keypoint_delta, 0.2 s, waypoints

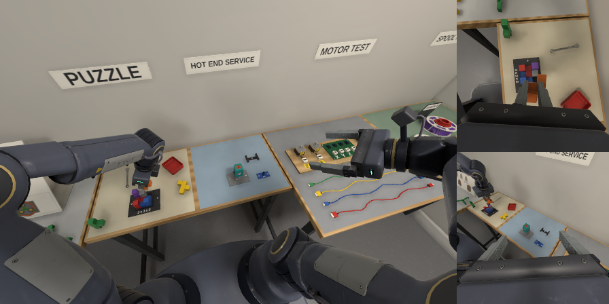R 251 327 290, -64 52 56, 59 -12 80, 110. L -319 540 315, -42 91 -3, -8 0 100, 19. Base. Camera 671, 0 76 65, 100 0 0

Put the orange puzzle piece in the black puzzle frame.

L480503485498499475505499495 B500500500
